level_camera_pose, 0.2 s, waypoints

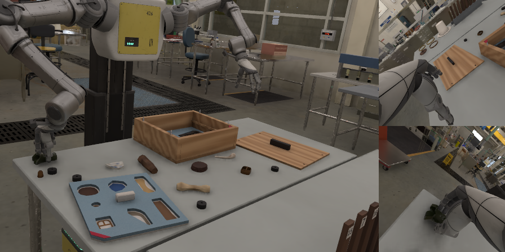R -453 507 1120, -1 100 2, -66 -2 75, 34, tips 14 23 134, 26 75 135, 6 73 135, -11 44 65. L 315 315 1740, 0 100 0, -67 0 75, 104, tips 9 10 133, 25 -112 135, 6 -113 135, -11 -113 131. Base. Camera 529, 3 30 95, 99 -10 0
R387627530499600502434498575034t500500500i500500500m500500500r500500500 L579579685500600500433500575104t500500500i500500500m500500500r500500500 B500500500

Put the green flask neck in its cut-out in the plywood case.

R387627530499600502434498575020t501520495i499490498m500492497r500501497
